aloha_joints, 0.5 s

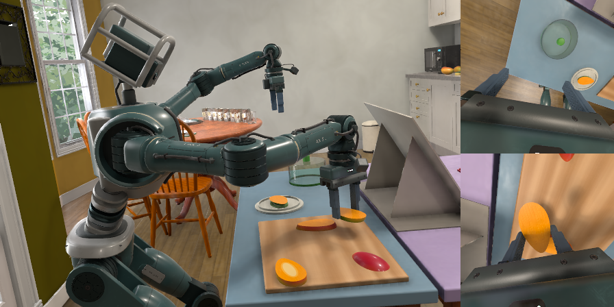R joints 85 41 -82 78 85 -93 104, 549 -258 828, 0 0 -100, -92 -39 0, 51. L joints 123 45 -106 68 -71 106 -158, 522 343 1040, 0 -1 -100, 0 -100 1, 110. Torso joints 263. Base. Camera 207 -1222 1199, 7 98 -19, 99 -10 -11
[2.150, 0.783, -1.859, 1.180, -1.240, 1.842, -2.759, 1.00, 1.484, 0.720, -1.437, 1.362, 1.487, -1.632, 1.809, 0.47, 0.263, 0.000, 0.000, 0.000]

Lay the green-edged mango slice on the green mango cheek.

[2.149, 0.784, -1.859, 1.182, -1.241, 1.840, -2.758, 1.00, 1.493, 0.622, -1.457, 1.521, 1.497, -1.638, 1.232, 0.46, 0.263, 0.000, 0.000, 0.000]
